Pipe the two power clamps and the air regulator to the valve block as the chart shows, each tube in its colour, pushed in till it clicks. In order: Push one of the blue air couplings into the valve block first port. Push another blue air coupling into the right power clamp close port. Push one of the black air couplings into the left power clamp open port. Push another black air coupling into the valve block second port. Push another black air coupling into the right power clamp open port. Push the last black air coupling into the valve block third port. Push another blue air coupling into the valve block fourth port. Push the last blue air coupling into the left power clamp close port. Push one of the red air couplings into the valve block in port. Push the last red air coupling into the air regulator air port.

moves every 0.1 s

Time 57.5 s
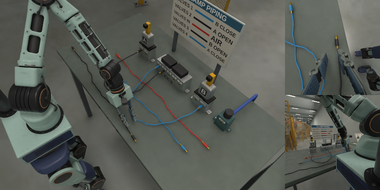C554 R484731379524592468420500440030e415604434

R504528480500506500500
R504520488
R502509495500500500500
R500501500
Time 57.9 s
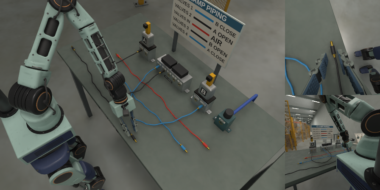C554 R485739372522592466417500445030e429605431

hold
hold
R502507496501502500500
R503514493501503500500
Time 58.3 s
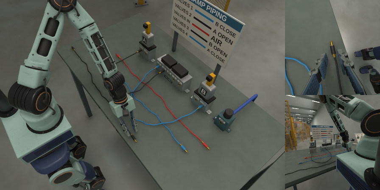C554 R485740372522592467416500445030e431605430

R504514493
R503510495
R501507498
R500504499
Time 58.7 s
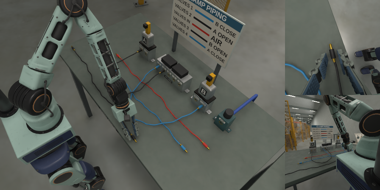C554 R486746370521592466415500447030e440605424

R500502500
R500502500500500500490
R500502500500500500490
R500502500500500500490
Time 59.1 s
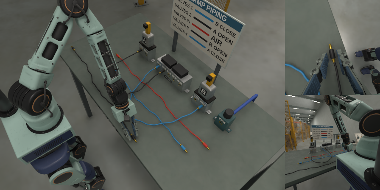C554 R486746369521592466415500447021e440605423

R502502501501500500479
hold
R502501502
hold
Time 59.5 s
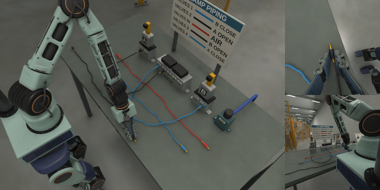C554 R486746369521592467415500447013e441604422

hold
hold
hold
R502485501500499500500
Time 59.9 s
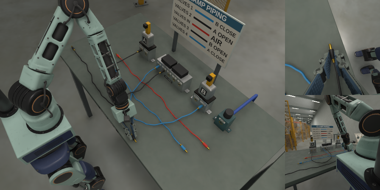C554 R486745370521592467415500447012e441605422

R503469502500496500500
R504463503500490500500
R510466503499485500500
R514469505499483500500
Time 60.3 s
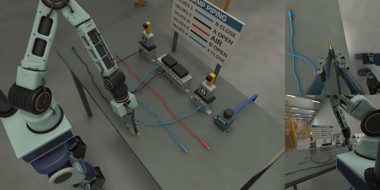C554 R490730371526592471426500433012e428597423

R515474508499482500500
R517480510500482500500
R521485511500482500500
R525491514500482499500
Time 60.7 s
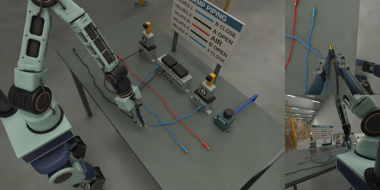C554 R498722376533592479447500415012e424589415

R528496516500482499500
R528498515500482500500
R529498516501482500500
R528499516501482500500
